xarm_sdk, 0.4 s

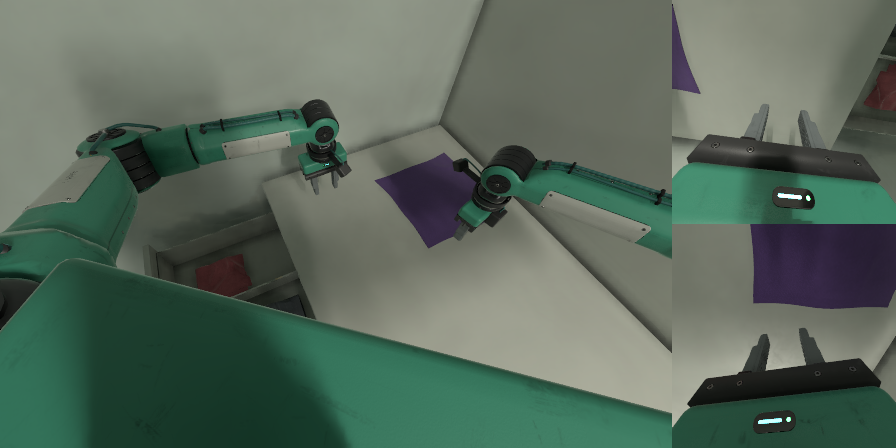R 547 -205 901, 3 -3 -100, 81 -59 4, 44. L 598 167 897, 2 -3 -100, -61 79 -3, 44. Base. Head 14 57. Camera 124 17 1481, 52 13 -84, 24 -97 0
right.set_servo_cartesian([547.1, -205.3, 900.6, 177.7, 0.5, 53.7])
right.set_gripper_position(343)
left.set_servo_cartesian([597.9, 167.1, 896.6, -178.0, -0.1, -142.1])
left.set_gripper_position(342)
base.move(0.0, 0.0, 0.0)
head.move(14.2, 57.2)

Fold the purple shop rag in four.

right.set_servo_cartesian([551.7, -178.0, 888.3, 177.6, 0.2, 47.6])
left.set_servo_cartesian([651.8, 103.1, 886.1, -177.8, 0.1, -142.1])
